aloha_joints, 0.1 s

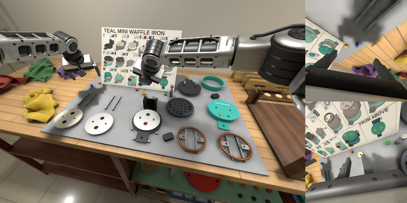R joints 99 9 -104 77 71 -57 -86, 596 44 110, 56 20 -80, -17 -92 -35, 32. L joints 103 35 -121 56 93 -56 43, 669 353 93, 44 16 -88, -34 94 0, 110. Torso joints 399. Base. Head 1 42. Camera 124 1 409, 74 1 -67, 2 -100 0
[1.800, 0.606, -2.107, 0.969, 1.632, -0.976, 0.745, 1.00, 1.725, 0.155, -1.814, 1.338, 1.235, -0.991, -1.501, 0.29, 0.399, 0.000, 0.000, 0.000, 0.018, 0.733]

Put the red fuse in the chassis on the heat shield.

[1.802, 0.606, -2.108, 0.973, 1.630, -0.976, 0.748, 1.00, 1.702, 0.065, -1.881, 1.232, 1.168, -0.892, -1.752, 0.29, 0.399, 0.000, 0.000, 0.000, 0.018, 0.733]
